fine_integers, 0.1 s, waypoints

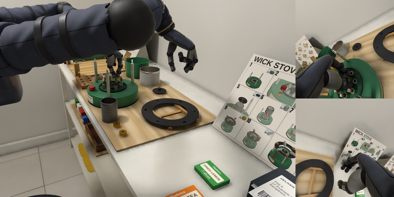R 610 -241 226, -1 0 -100, 86 -51 -1, 29, tips 15 24 125, 24 69 125, 6 69 126, -10 40 66, -21 39 60. L 496 40 134, 5 2 -100, -95 -29 -5, 1, tips 15 -38 124, 24 -52 126, 6 -56 125, -10 -42 58, -22 -41 53. Base. Camera 103 -832 479, 49 76 -43, 85 -53 2
61029,-24147,22583,-27223,-15541,34,2924,1488,2434,12457,2416,6858,12523,648,6858,12561,-983,4010,6572,-2149,3884,5978,49615,4043,13380,-24904,18394,-408,79,1487,-3809,12432,2379,-5191,12579,624,-5586,12543,-974,-4186,5828,-2168,-4089,5324,0,0,0

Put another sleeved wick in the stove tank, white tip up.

61002,-24065,22608,-27239,-15532,35,2851,1475,2446,12456,2413,6864,12521,648,6780,12558,-989,4009,6554,-2145,3883,5968,49238,3582,13052,-24923,18424,-542,18,1425,-4223,12302,2282,-4900,12453,608,-5233,12392,-983,-4170,5864,-2064,-4003,5356,45,7,-1
